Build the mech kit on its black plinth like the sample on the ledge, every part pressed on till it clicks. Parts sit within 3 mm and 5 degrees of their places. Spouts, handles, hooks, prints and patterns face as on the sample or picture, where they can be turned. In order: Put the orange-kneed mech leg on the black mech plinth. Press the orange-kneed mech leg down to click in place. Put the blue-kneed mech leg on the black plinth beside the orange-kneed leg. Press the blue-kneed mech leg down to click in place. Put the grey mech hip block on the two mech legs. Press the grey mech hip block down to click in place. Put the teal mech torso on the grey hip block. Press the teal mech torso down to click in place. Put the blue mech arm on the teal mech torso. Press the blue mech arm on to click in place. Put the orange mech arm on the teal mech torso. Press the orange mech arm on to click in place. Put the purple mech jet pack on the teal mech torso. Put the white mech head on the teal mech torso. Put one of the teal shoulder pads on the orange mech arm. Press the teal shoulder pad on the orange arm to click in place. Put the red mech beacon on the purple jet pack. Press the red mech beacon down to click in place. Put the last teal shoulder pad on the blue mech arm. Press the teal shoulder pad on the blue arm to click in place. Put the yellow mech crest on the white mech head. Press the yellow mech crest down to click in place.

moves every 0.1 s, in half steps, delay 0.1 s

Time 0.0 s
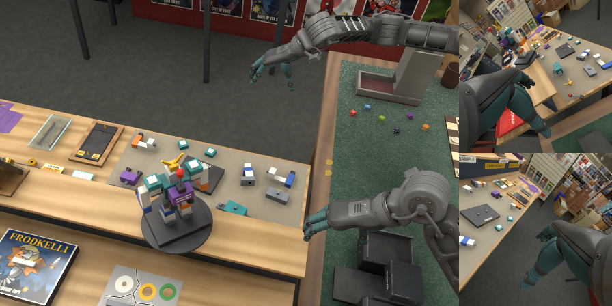C549 R542695489500600500402500522096t515488623i521606624m504606625r487607622e633673540 L568688359500600500597500477096t515512623i521394624m504394625r487393622e647690304

hold
Lm500502500
Li498500500m500519499r500511501
Li496500500m500544485r500542494
Li495500500m501555462r502563467
Lm502541456r503551448
Li498500500m502518469r503523456
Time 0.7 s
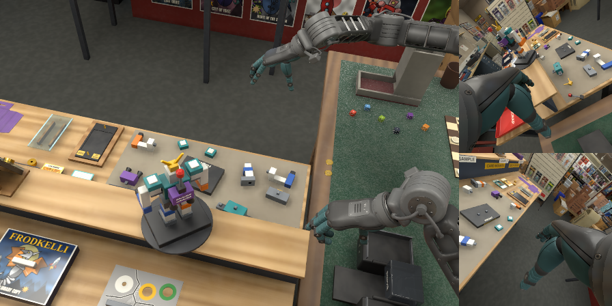C549 R542695489500600500402500522096t515488623i521606624m504606625r487607622e633673540 L568688359500600500597500477076t515512623i517395624m505447599r488450603e647690304

Lm501504487
Lm500501494r500500492
Lm500500495r500500496
Rm500498500 Lm500500497
Ri498500500m500481499r500489501
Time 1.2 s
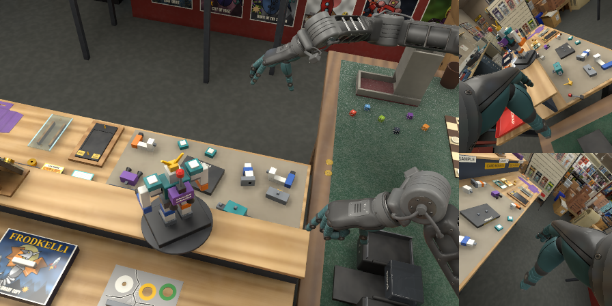C549 R542695489500600500402500522096t515488623i521606624m504606625r487607622e633673540 L568688359500600500597500477072t515512623i515395624m506457575r490460567e647690304

Ri496500500m500456485r500458494
Ri495500500m502445462r502437467
Rm502459456r503449447
Ri498500500m502482469r502478457
Rr501496479
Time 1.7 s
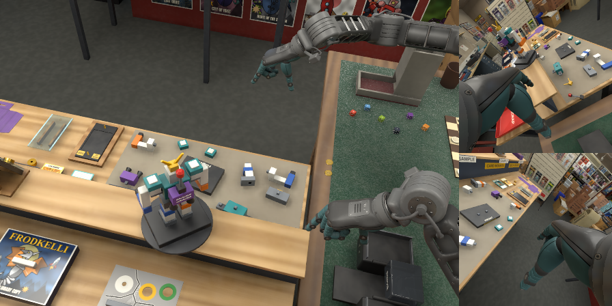C549 R542695489500600500402500522072t515488623i516604624m506545585r490540580e633673540 L568688359500600500597500477072t515512623i515395624m506457575r490460567e647690304

Rm500499494r500499493
Rm500500495r500500495
R500494500
R500484500
R500462500
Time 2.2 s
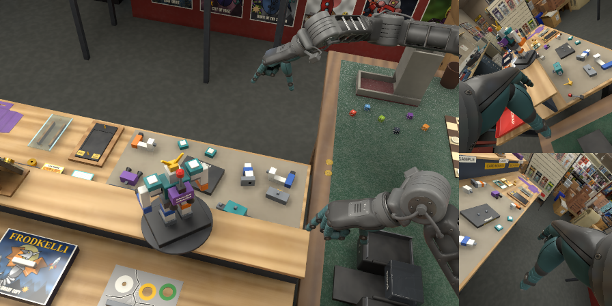C549 R542694489500600500402500522072t515488623i515605624m506543574r490540566e633673540 L568688359500600500597500477072t515512623i515395624m506457575r490460567e647690304

R500440500
R500434500
R500446500
R500466498
hold
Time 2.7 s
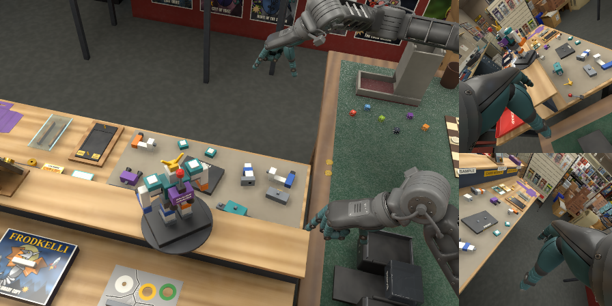C549 R542681489500600500402500522072t515488623i515605624m506543574r490540566e631667539 L568688359500600500597500477072t515512623i515395624m506457575r490460567e647690304

hold
hold
R500500500
R500492500e500498498 L500492500e500492500
R500480500e500486498 L500480500e500480500
R500468500e500470500 L500468500e500468500
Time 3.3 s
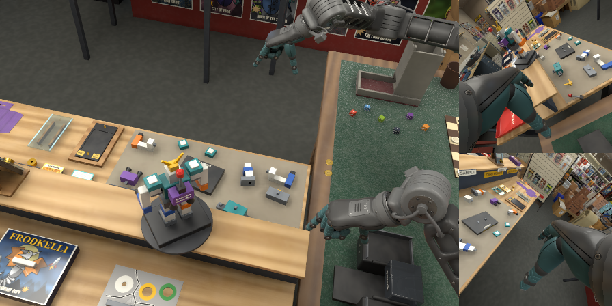C549 R542679489500600500402500522072t515488623i515605624m506543574r490540566e631666538 L568686359500600500597500477072t515512623i515395624m506457575r490460567e647690304

R500458502e500458500 L500458500e498460500
R500448502e498452500 L500448500e494450497
R500450500e498454498 L498450500e496452497
R500456498e500458500 L498456500e500456500
R500458500e500456500 L500456500e500458502
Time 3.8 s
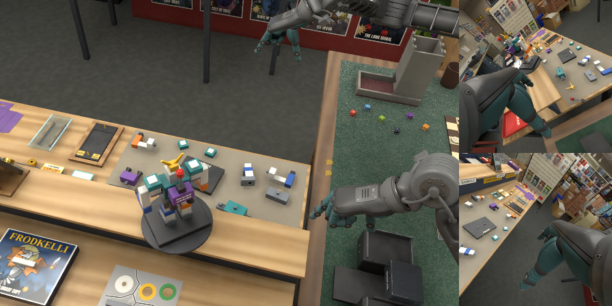C549 R542667489500600500402500522072t515488623i515605624m506543574r490540566e630655538 L568675359500600500597500477072t515512623i515395624m506457575r490460567e646679303

R500456502e500454500 L502456500e500456500
R500456502e500456500 L500456500e500456500
R500456500e500456500 L500458500e502456500
R500454498e500454500 L500454500e500454500
R500456500e500454500 L500456500e500456500
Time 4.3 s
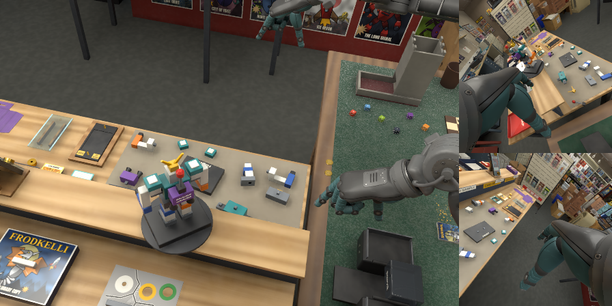C549 R542655489500600500402500522072t515488623i515605624m506543574r490540566e630644538 L568663359501600500597499477072t515512623i515395624m506457575r490460567e646667303

R500458500e500458500 L500458500e500458500
R500460500e500460500 L500460500e502460500
R500458500e500458500 L500458500e502458500
R500456500e500456500 L500456500e500456500
R500460500e500458500 L500460500e502460500
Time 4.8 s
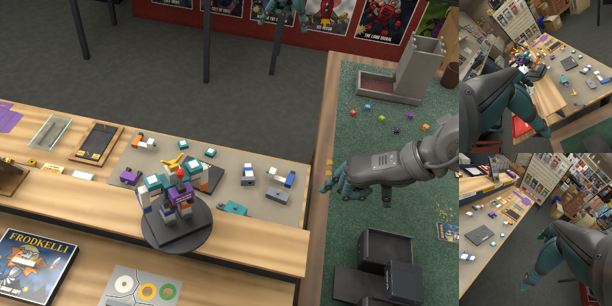C549 R542644489500600500402500522072t515488623i515605624m506543574r490540566e630632538 L568652359500600500597500477072t515512623i515395624m506457575r490460567e646656303

R500470500e502464502 L500470500e506466503
R500484500 L500484500e504478503
hold
hold
hold
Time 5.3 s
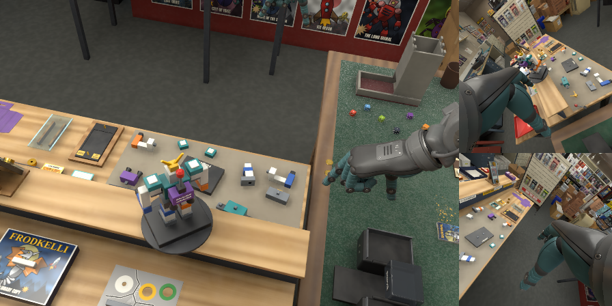C549 R542639489500600500402500522072t515488623i515605624m506543574r490540566e631625538 L568647359501600500597499477072t515512623i515395624m506457575r490460567e647649304

hold
hold
B502500500
B508500500
B517500500
B527500500
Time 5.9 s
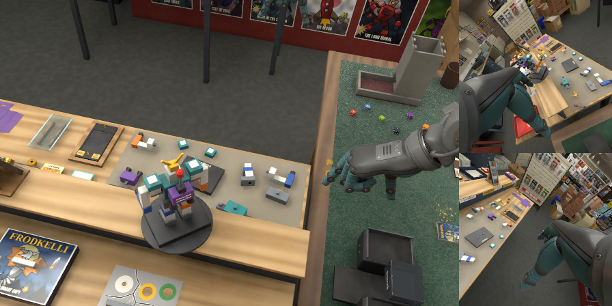C549 R541639489500600500402500522072t515488623i515605624m506543574r490540566e629625538 L567647359501600500597499477072t515512623i515395624m506457575r490460567e646649304

B536500500
B544500500
B551500500
B557500500
B562500500
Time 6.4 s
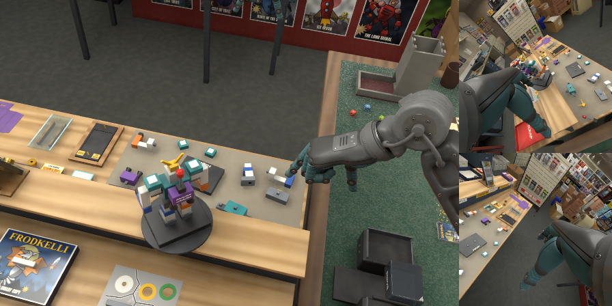C549 R522639494500600500402500522072t515488623i515605624m506543574r490540566e611625543 L548647363501600500597499477072t515512623i515395624m506457575r490460567e627649308

B567500500
B570501500
B573501500
B573500500
B573500500
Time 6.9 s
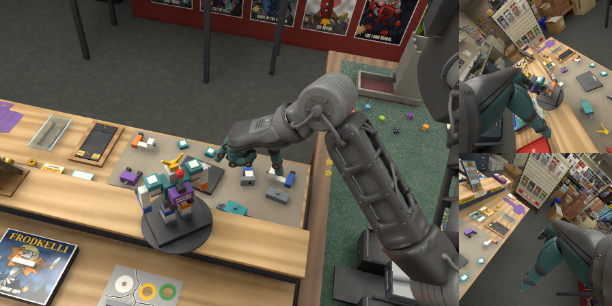C549 R488639501500600500402500522072t515488623i515605624m506543574r490540566e576625550 L514647371500600500597500477072t515512623i515395624m506457575r490460567e593649316

B571500500
B568500500
B564500500
B559500500
B553500500
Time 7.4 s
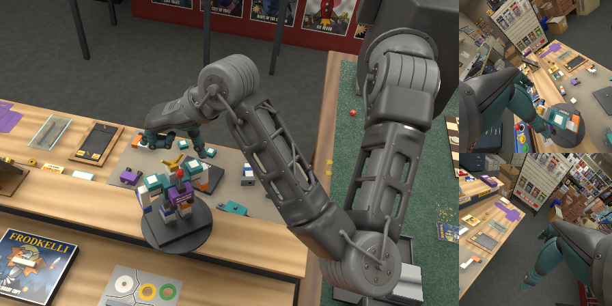C549 R452639510500600500402500522072t515488623i515605624m506543574r490540566e541625558 L478647379500600500597500477072t515512623i515395624m506457575r490460567e557649324

B546500500
B539500500
B530500500
B521500500
B511500500
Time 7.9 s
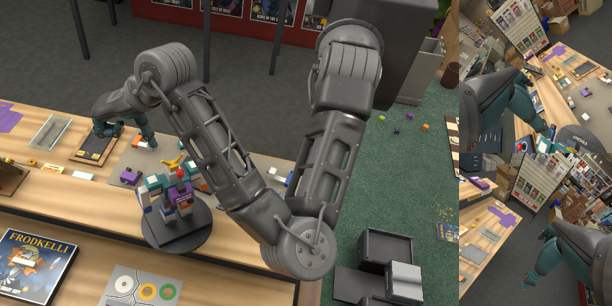C549 R429639515500600500402500522072t515488623i515605624m506543574r490540566e519625564 L455646384500600500597500477072t515512623i515395624m506457575r490460567e535649329

B504500502
B500500510
B499500522
B500500535
B501500547
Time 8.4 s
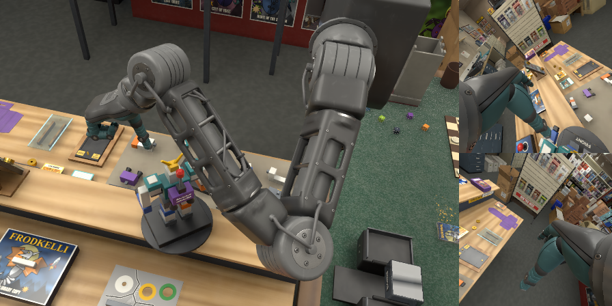C549 R426639511500600500402500519072t515488623i515605624m506543574r490540566e513625562 L455647381501600500598499480072t515512623i515395624m506457575r490460567e536649328

B501500557
B500500566
B500500573
B500500577
B500500580
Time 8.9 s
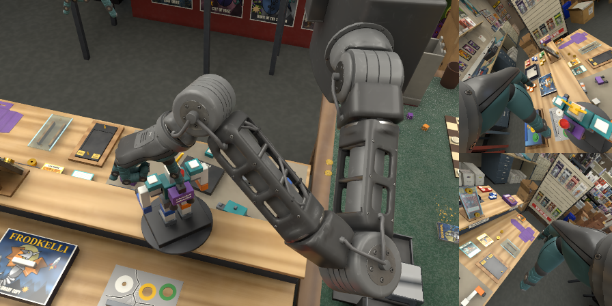C549 R418639477501600500400501498072t515488623i515605624m506543574r490540566e492625546 L474647357500600500600500501072t515512623i515395624m506457575r490460567e564649322

B500500580
B500500579
B500500575
B500500569
B500500561
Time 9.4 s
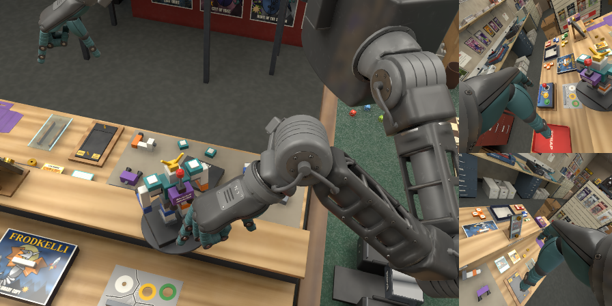C549 R419639431500600500405501470072t515488623i515605624m506543574r490540566e471625518 L507647331500600500596500529072t515512623i515395624m506457575r490460567e603649323

B500500552
B500500541
B500500529
B500500517
hold
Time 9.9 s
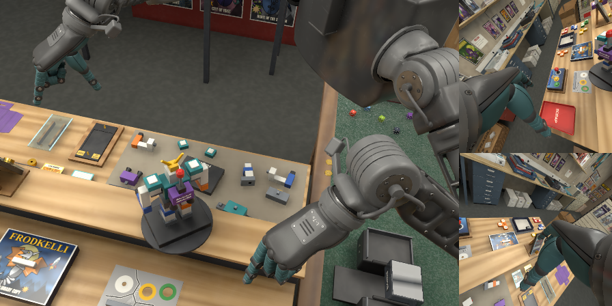C549 R426639403500600500411500454072t515488623i515605624m506543574r490540566e462625498 L530647320500600500589500546072t515512623i515395624m506457575r490460567e626649330

L500500500
hold
hold
hold
R502504499492512491500t500510501i500490501
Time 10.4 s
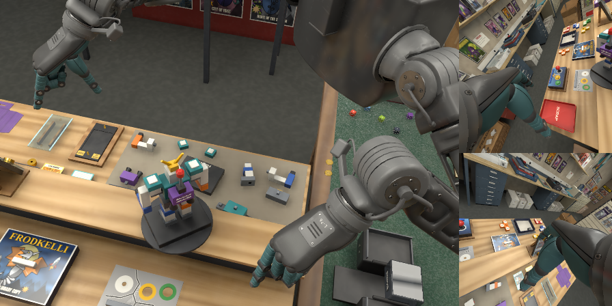C549 R426639402500600500412500453072t515488623i515605624m506543574r490540566e462625497 L531647320500600500589500546072t515512623i515395624m506457575r490460567e627649330

R506508498483524483500t500512501i500489501
R507514499476536474500t500514501i500486501
R507520505470544467500t500512500i500487500
R505526512468550464500t500513500i500487500
R505526519469554463500t500512500i500489500
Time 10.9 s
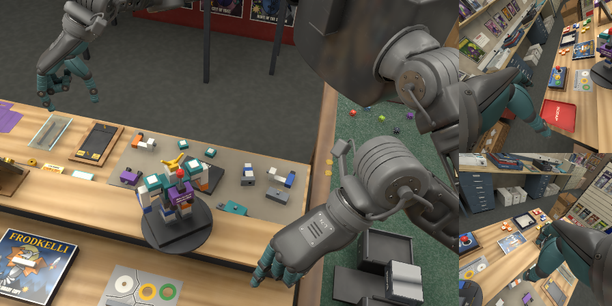C549 R428642401518596479403513478045t515505624i516586625m506543574r490540566e462630497 L531647320500600500589500547072t515512623i515395624m506457575r490460567e627649330

R504524527471556462500t500506500i500496500e510548525
R502520537473556460500i500497500e513548531
R503516544473556460500t500501500i500497500e514546535
R504510549475558461500t500508499i500490499m500500498r500500498
R502510553477558459500t500502500i500497500m501500500r501500500
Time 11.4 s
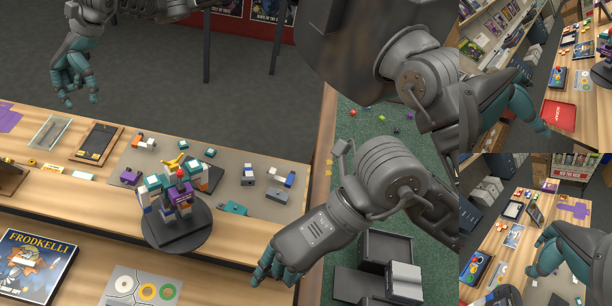C549 R430646408529577443413546518031t515514624i516577625m506543574r490540566e465642505 L531647320500600500589500547072t515512623i515395624m506457575r490460567e627649330

R502508556478558458500i500503500m500500501r500500501
R500506560481558458500r500500501e514524548
R500506560483560460500e510510556
R499508558485560460500t500499500e508498566
R500510557485560460500e512502558
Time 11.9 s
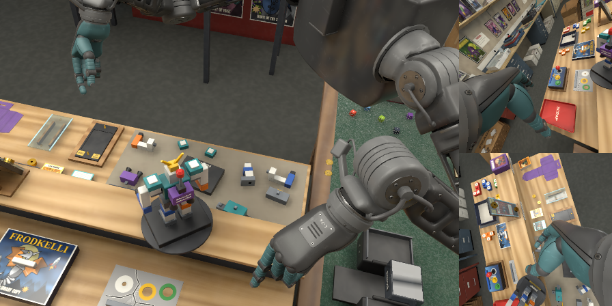C549 R430647422515556418453577544030t515516624i516578625m506543574r490540566e469649517 L531647320500600500589500546072t515512623i515395624m506457575r490460567e627649330

R500510557487560459500
R501514554487560456500e517510546
R500518550488560458500e515500547
R497520547491560458500
R498524541493560457500
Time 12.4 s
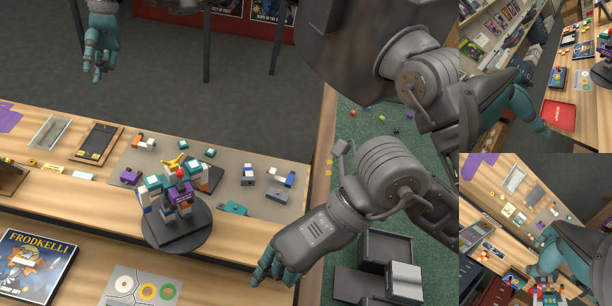C549 R429650436487546412511589545030t515515624i516578625m506543574r490540566e472650531 L531647320500600500589500547072t515512623i515395624m506457575r490460567e627649330

R499530537493560457500
R498532533494560458500
R499534530496560457500
R498536525497560456500
R497540521497560456500
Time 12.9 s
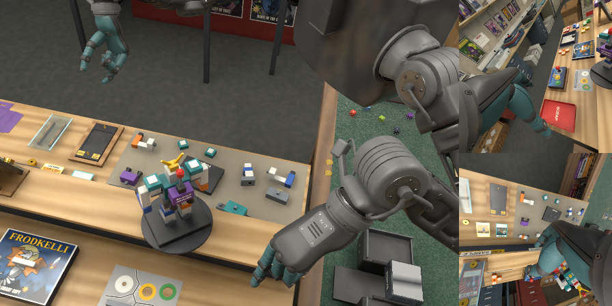C549 R427659446460552424562576520030t515515624i516578625m506543574r490540566e477654537 L531647320500600500589500547072t515512623i515395624m506457575r490460567e627649330

R497544515497560456500
R499548511499558454500
R501550504501558455500e514528486
R499552498501558455500
R498556494501558455500
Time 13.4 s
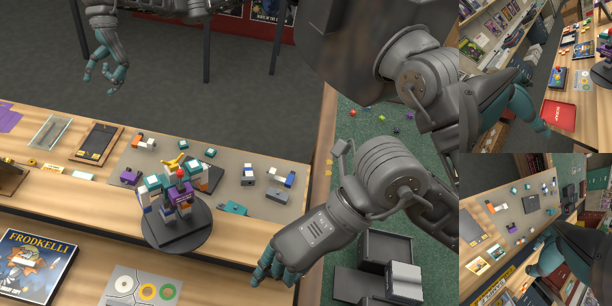C549 R426671449451570449587545478030t515515624i516578625m506543574r490540566e481660537 L531647320500600500589500547072t515512623i515395624m506457575r490460567e627649330

R498558491501558455500
R497560484503558453500
R497562477503558453500
R496566470503558453500
R496570464504556455500
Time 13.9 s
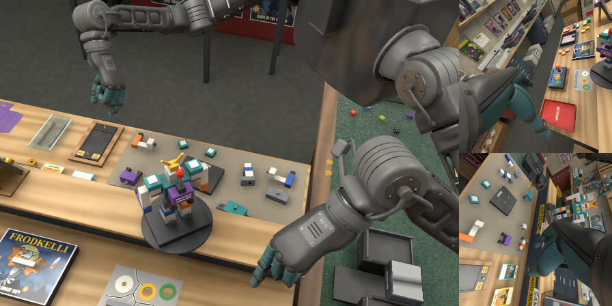C549 R426688446465590474575510434030t515515624i516578625m506543574r490540566e484666530 L531647320500600500589500547072t515512623i515395624m506457575r490460567e627649330

R497572459506556454500e509526448
R495572453506556454500
R495574450503554453500
R494574448503554453500
R494574445504554455500
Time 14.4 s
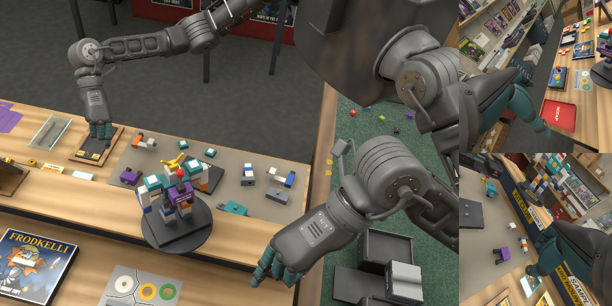C549 R426707435497599488534490406030t515515624i516578625m506543574r490540566e486672517 L531647320500600500589500547072t515512623i515395624m506457575r490460567e627649330

R494570440506554454500
R496568441506554454500
R497564443506552454500
R499556452504550458500
R501544457502544462500
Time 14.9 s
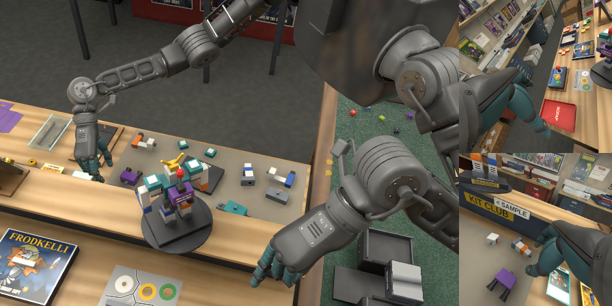C549 R426725421534593487482492402030t515515624i516578625m506543574r490540566e485672501 L531647320500600500589500547072t515512623i515395624m506457575r490460567e627649330

R503530472503536469500
R502518480502526477500
R502510490501514489500
hold
hold
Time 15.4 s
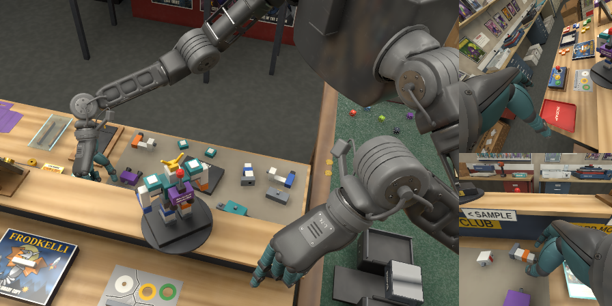C549 R427730414548585478458500409030t515515624i516578625m506543574r490540566e486671494 L531647320500600500589500547072t515512623i515395624m506457575r490460567e627649330

hold
R502510490500500500500
R506520482500502500500
R510528471
R510532471500502500500
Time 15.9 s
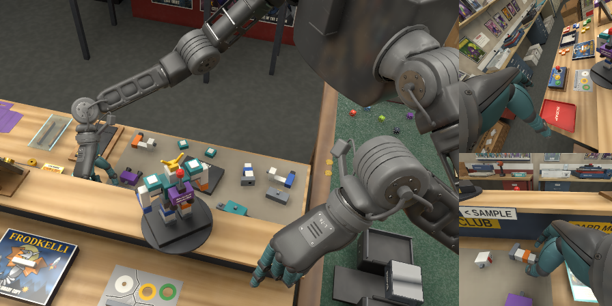C549 R428733412548585478457500410030t515515624i516578625m506543574r490540566e486671492 L531647320500600500589500547072t515512623i515395624m506457575r490460567e627649330

R512534477
R517534486500502500500
R516526492
R512518495
R505508496
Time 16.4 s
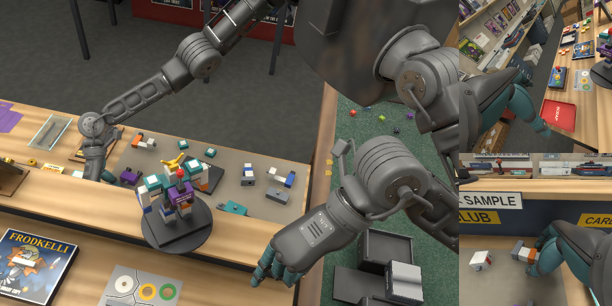C549 R432741407548585477456500410030t515515624i516578625m506543574r490540566e487670487 L531647320500600500589500547072t515512623i515395624m506457575r490460567e627649330

hold
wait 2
Rt500505500i500495500
hold
Rt500505500
Rt500504500i500496500
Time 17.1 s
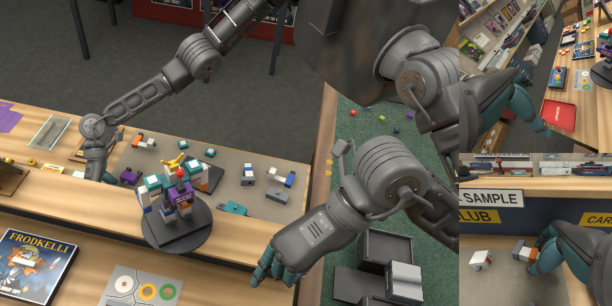C549 R432741407548585477456500410026t515519624i516575625m506543574r490540566e487671486 L531647320500600500589500547072t515512623i515395624m506457575r490460567e627649330

Rt500504500
Rt500504500i500496500
Rt500504500i499496500
Rt500504500i499496500
Rt500504500i500496500
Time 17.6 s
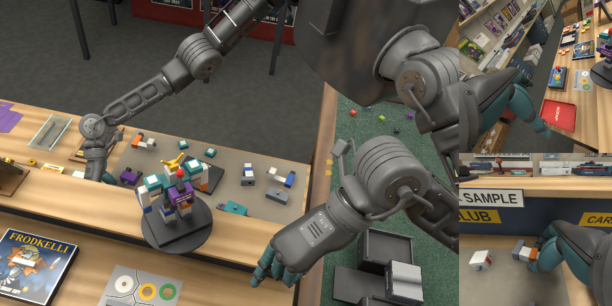C549 R432741407548585477456500410017t515524625i516570625m506543574r490540566e487671486 L531647320500600500589500547072t515512623i515395624m506457575r490460567e627649330

Rt500505500i500495500
Rt500501500i500499500
Rt500507498i501493498m500500499r500500499
Rt501513496i502487496m500500497r500500497
Rt501517495i502483495
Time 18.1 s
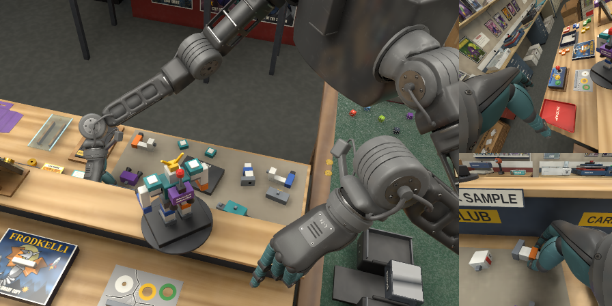C549 R432741407548585477456500410013t515527624i515567625m506543574r490540566e487671486 L531647320500600500589500547072t515512623i515395624m506457575r490460567e627649330

Rm500500497r500500497
Rt501517495m500500497r500500497
Rm500500497
Rm500500497r500500497
hold
R501496504m500500497r500501497
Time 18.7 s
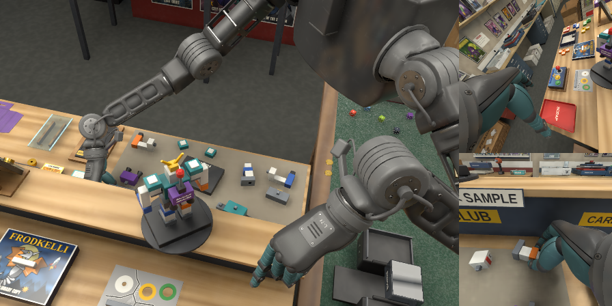C549 R432741407548585477456500410012t515528624i515566625m506544568r490540560e487671486 L531647320500600500589500547072t515512623i515395624m506457575r490460567e627649330

R503488513
R504472527498498501500m500500497r500501498e518528537
R506452542498494504500e523534553
R510440549497482513500
R513438547495466522500m500501498r500501499
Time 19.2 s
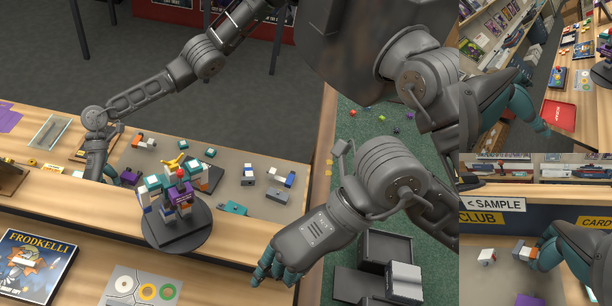C549 R433736412547585477458499409012t515528624i515566625m506544564r490541557e491676494 L531647320500600500589500547072t515512623i515395624m506457575r490460567e627649330

R514438543491454530500
R513436541490450532500
R514436543490450529500
R514434543490450529500
R514434543490450529500
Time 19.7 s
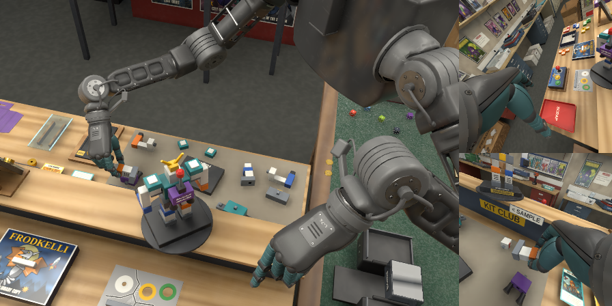C549 R436720424531594486496487401012t515528624i515566625m506545563r490542556e491677507 L531647320500600500589500547072t515512623i515395624m506457575r490460567e627649330

R516436544489450527500
R516438541489450525500
R517440540489448525500e488488523
R518446537488448526500
R519452536486446524500
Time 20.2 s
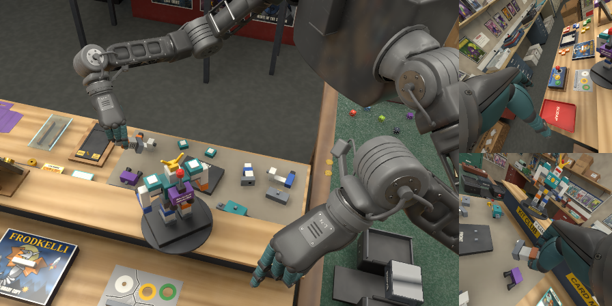C549 R440703435512598486544482412012t515528624i515566625m506545563r490542556e488674516 L531647320500600500589500547072t515512623i515395624m506457575r490460567e627649330

R521458535487446521500
R523460531485446520500e478470533
R524468526487446519500e472458544
R526474525486444517500e472456544
R529482523484444516500e473456540
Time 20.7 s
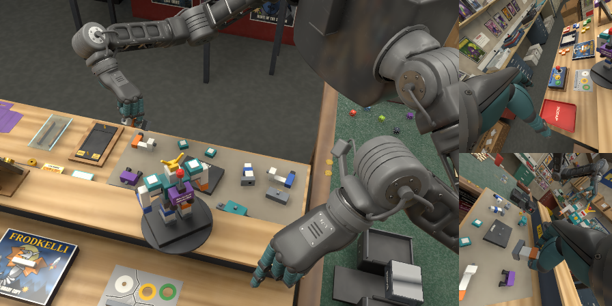C549 R445693443501597477583486446012t515528624i515566625m506545563r490542556e483668525 L531647320500600500589500547072t515512623i515395624m506457575r490460567e627649330

R532486517483444514500e478458533
R534494516482444510500e481462524
R536500512481442508500e483468517
R539508507481442505500e482466512
R541514502481442502500e483470504
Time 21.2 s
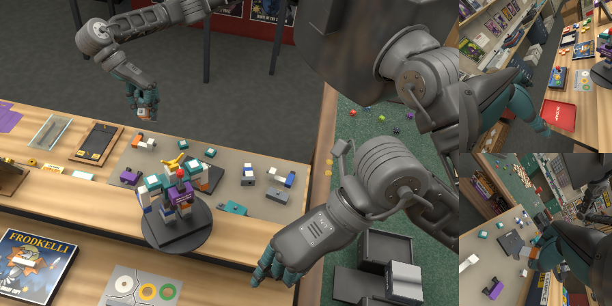C549 R454690447505593462600492495012t515528624i515566625m506545563r490542556e478658533 L531647320500600500589500547072t515512623i515395624m506457575r490460567e627649330

R544522497480444501500e485478497
R549532493480444498500e487486490
R554540489479446494500e491496479
R556548483478446489500e490502469
R558558476479448487500e488502461
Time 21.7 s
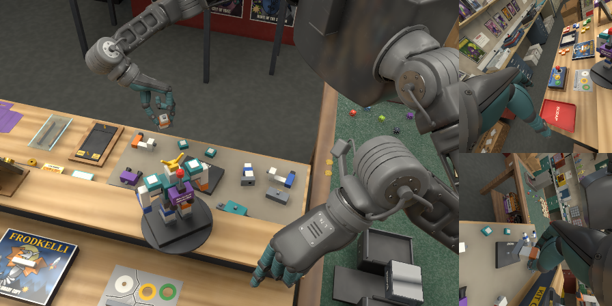C549 R467696447527585454589496545012t515528624i515566625m506545563r490542556e474653531 L531647320500600500589500547072t515512623i515395624m506457575r490460567e627649330

R560564472480450485500e490506451
R561568470478454482500e493508444
R560574469477456478500e501520435
R554572474478460477500e502520431
R546566477480464475500e503514428
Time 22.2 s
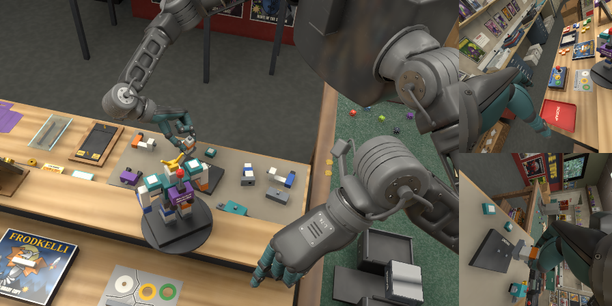C549 R484712440559569457561497579012t515528624i515566625m506545563r490542556e472655518 L531647320500600500589500547072t515512623i515395624m506457575r490460567e627649330

R533552486482470478500e501506435
R519538495486478480500e500500450
R510522500490486488500e500498469
hold
hold
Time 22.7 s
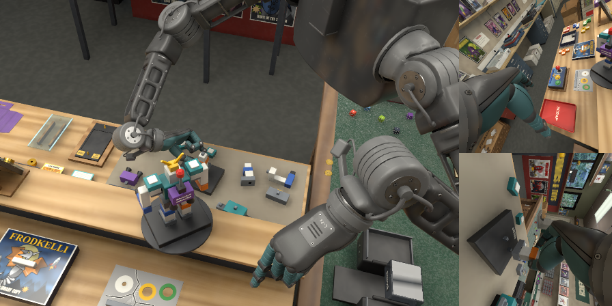C549 R492724437580550465540500592012t515528624i515566625m506545563r490542556e473657503 L531647320500600500589500547072t515512623i515395624m506457575r490460567e627649330

hold
R502502499501500502500
R504504499
R504508499501498502500
R503510500
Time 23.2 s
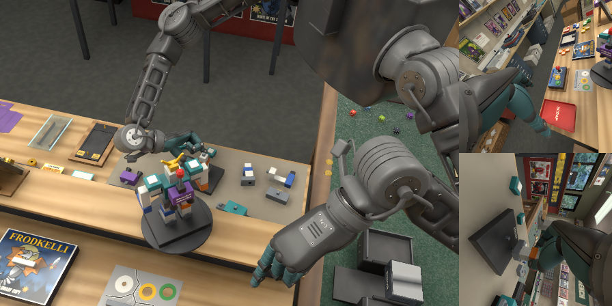C549 R493725437580550466539501592012t515528624i515566625m506545563r490542556e473657503 L531647320500600500589500547072t515512623i515395624m506457575r490460567e627649330

R500508500
R500506500
hold
hold
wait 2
R500502500502500499500
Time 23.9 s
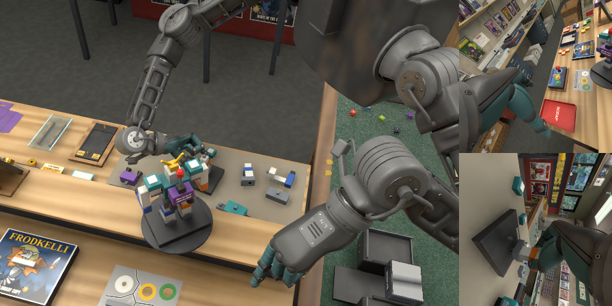C549 R493726437580551467538501592012t515528624i515566625m506545563r490542556e473658502 L531647320500600500589500547072t515512623i515395624m506457575r490460567e627649330

R500504500
R501506502
R501506502
R500508500
R500508500
